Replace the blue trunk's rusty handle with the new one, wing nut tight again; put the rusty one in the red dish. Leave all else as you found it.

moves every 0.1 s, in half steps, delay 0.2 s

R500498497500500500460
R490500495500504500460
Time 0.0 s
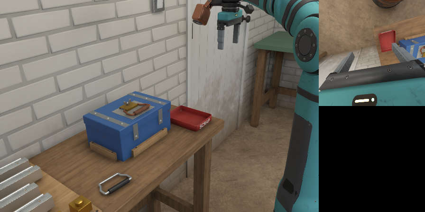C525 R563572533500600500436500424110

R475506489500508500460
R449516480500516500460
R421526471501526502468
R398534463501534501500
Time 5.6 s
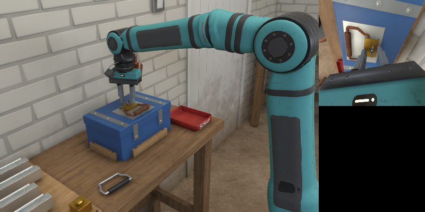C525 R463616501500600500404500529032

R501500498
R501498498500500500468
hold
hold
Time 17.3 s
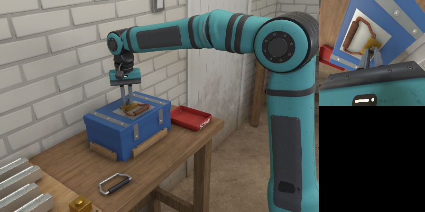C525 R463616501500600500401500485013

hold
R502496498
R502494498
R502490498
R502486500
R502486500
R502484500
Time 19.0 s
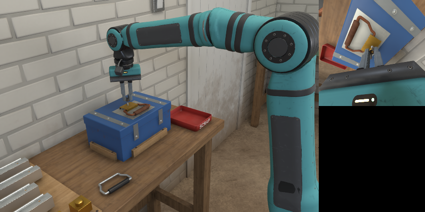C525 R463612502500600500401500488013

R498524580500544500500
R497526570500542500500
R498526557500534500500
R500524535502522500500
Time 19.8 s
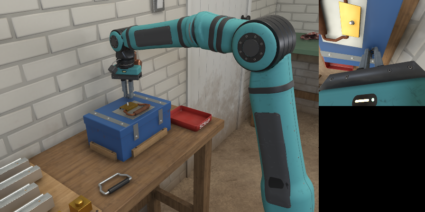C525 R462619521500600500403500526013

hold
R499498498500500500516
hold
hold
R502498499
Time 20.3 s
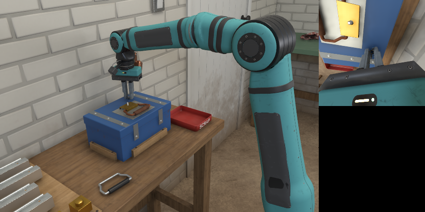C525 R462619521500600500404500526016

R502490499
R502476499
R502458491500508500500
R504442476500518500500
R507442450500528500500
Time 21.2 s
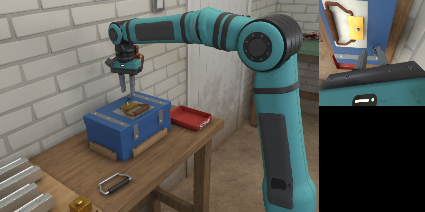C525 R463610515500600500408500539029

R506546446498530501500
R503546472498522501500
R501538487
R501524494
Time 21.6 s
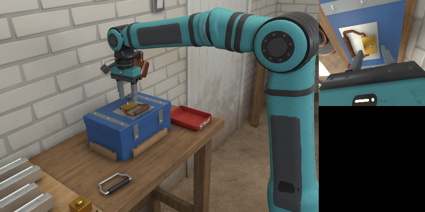C525 R464614501500600500418500558052

hold
hold
hold
R502498499500500500460
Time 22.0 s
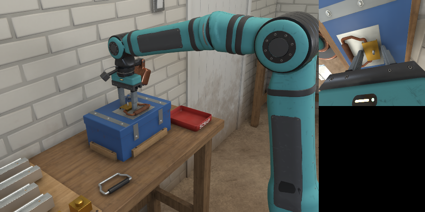C525 R464619500500600500422500562052

R502498499500500500460
R502498499500500500460
R502498499500500500490
R502498499500500500490
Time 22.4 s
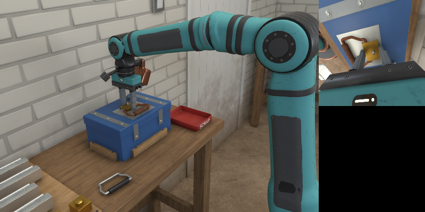C525 R464619500500600500422500562039

R502498499500500500490
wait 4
R502482499
R500466500
R497444502
R489436509
R475450520
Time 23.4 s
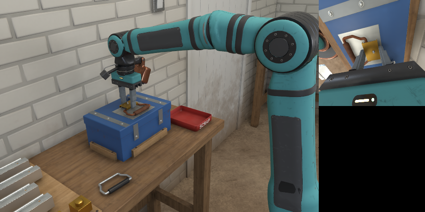C525 R464617500500600499422500562039

R461476531
R450512540
R447536542
R458548534
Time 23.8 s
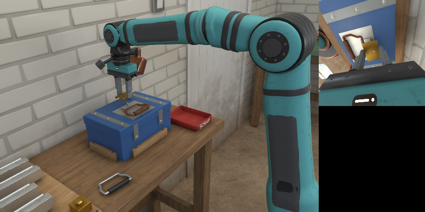C525 R460610503500600499422500562039

R472546522
R489536509
R497522502
R502512499
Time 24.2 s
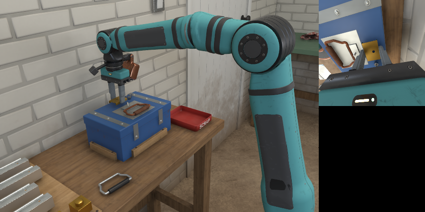C525 R452617509500600499422501562039

hold
hold
hold
R502498499500500500510
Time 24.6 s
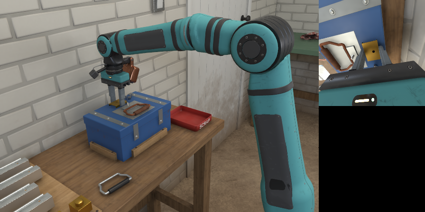C525 R452620509500600500422500562039

hold
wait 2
R502496499
R502482499
R505466496
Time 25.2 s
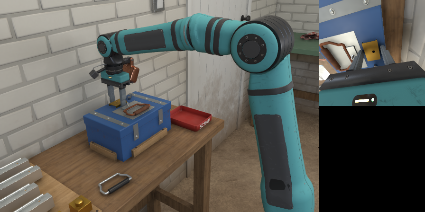C525 R452620509500600499422500562049

R519446485
R538438470503500500485
R564444449
R585462433
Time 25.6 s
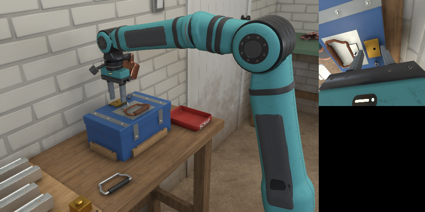C525 R454615508500600499422500562048

R594486426
R592502430
R577514439
R560520453
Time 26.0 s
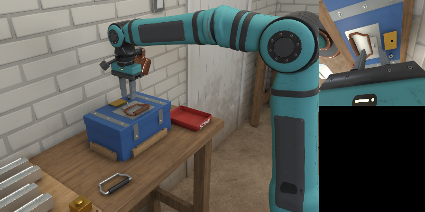C525 R467609498500600501422499562034

R538522470
R520522484
hold
R503506498
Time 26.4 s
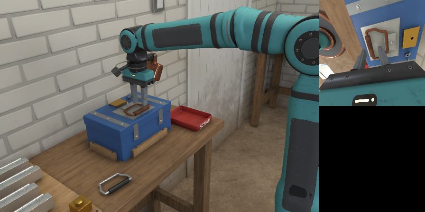C525 R476612490500600501422499562034

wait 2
R502506499
R500516497
R500522497
R500524497
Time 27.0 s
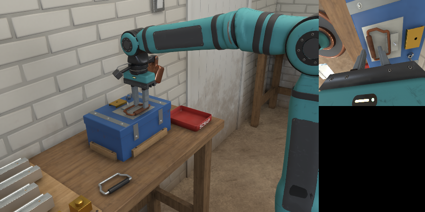C525 R477614490500600501422500562034

R502520499
R502514499
R502506499
hold
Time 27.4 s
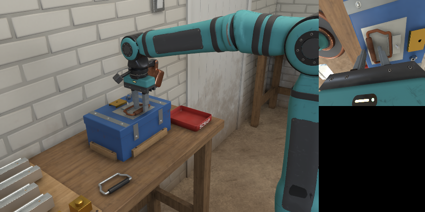C525 R477618490500600501422500562034

hold
R502498499498500501466
hold
hold
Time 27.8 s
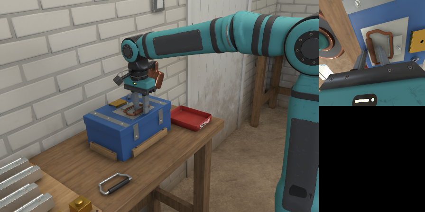C525 R477619490500600501422500562034

hold
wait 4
R503482500
R509468505
R532452518
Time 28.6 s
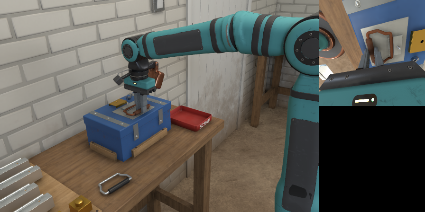C525 R477619490500600500422500562015

R559450535
R588458553502502499500
R603470566
R614482573
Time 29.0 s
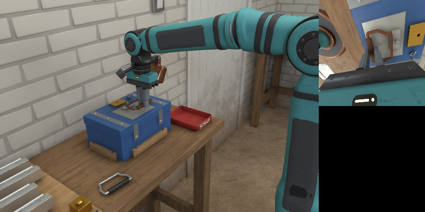C525 R480614492499600500422500562015

R617490575
R617500575
R617510572
R613526571
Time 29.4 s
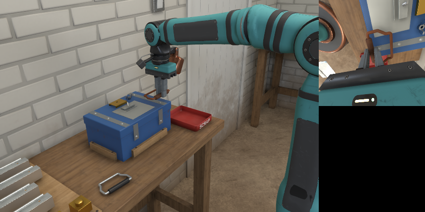C525 R498610504499600500422500563015

R608544567
R597568560500502500500
R583588552
R563604539
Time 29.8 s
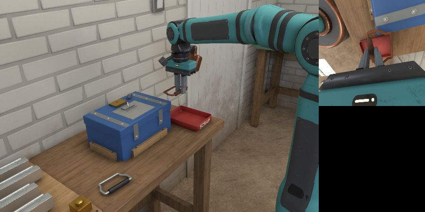C525 R517613516499600500422499563015

R543610527
R527600514
R515584506502500499500
R507558499
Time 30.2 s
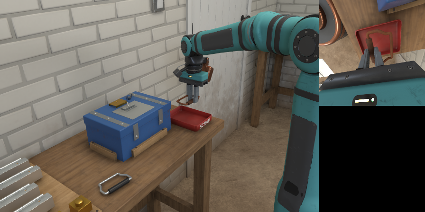C525 R528629524499600499423500563015

R502536499
R500518497
hold
hold
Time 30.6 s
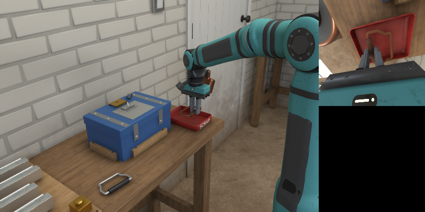C525 R530641525500600500423500563015

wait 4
R497496497
hold
hold
hold
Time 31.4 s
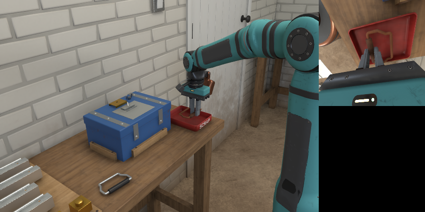C525 R530643525500600500423500563015

hold
R500510497
R502526496
R502540496
R500542497
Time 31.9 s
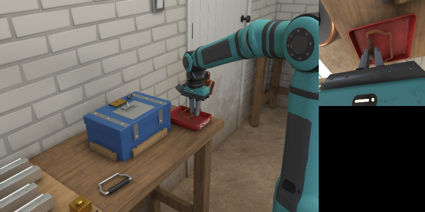C525 R530643524500600500423500563015

R502534499
R500524497
R500512497
R500504497
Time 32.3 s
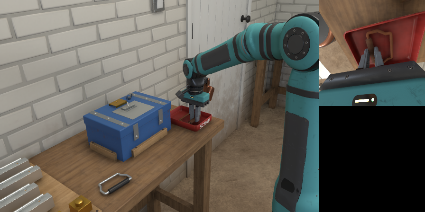C525 R530650524500600500423500563015

hold
hold
R500500497500500500516
hold
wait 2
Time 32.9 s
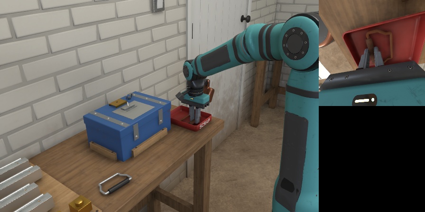C525 R530651524500600500423500563018

R500486497
R500470497
R489448483
R471434459500502500500
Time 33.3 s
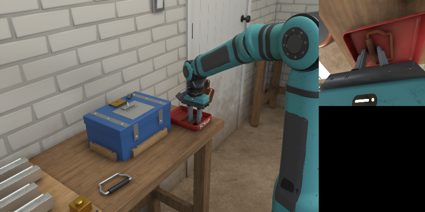C525 R530651524500600500423500563031

R450432430500502500503
R434440404500504500500
R425454391500504500500
R419468382500504500500
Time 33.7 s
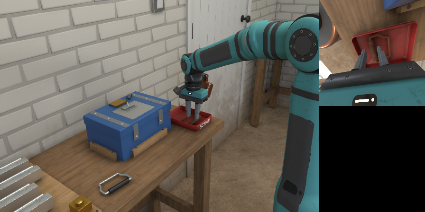C525 R526642519500600500423500564032

R419476380500504500500
R418484378500504500500
R418488378498504501500
R417490379499504501500
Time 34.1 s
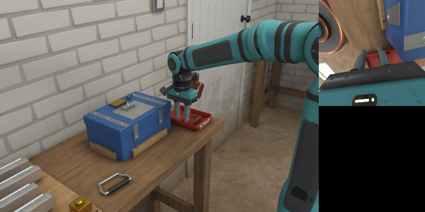C525 R513636501500600500425500566034

R416494379499504501500
R417496378499504501500
R416498379499504501500
R417500378499504501500
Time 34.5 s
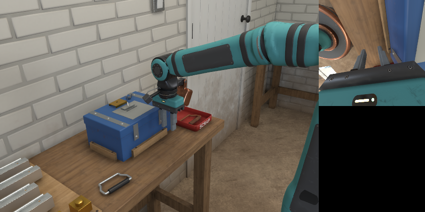C525 R500634481501600501426500568034

R416502379499504501500
R415506379499504501500
R415510380499504501500
R415514379499504501500
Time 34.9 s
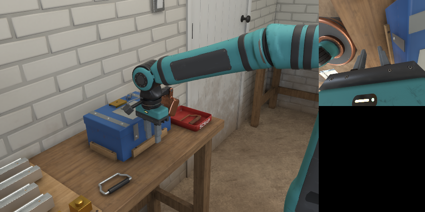C525 R486634461501600501428500569034

R419520381499504501500
R422526385499504501500
R432536401
R445544421497502500500
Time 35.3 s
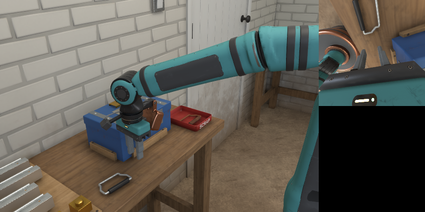C525 R472637442501600501430500571034

R464546448497502500500
R481540471
R493528487
hold
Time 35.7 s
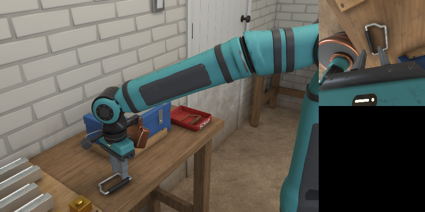C525 R462643427501600501431500572034

hold
hold
hold
hold
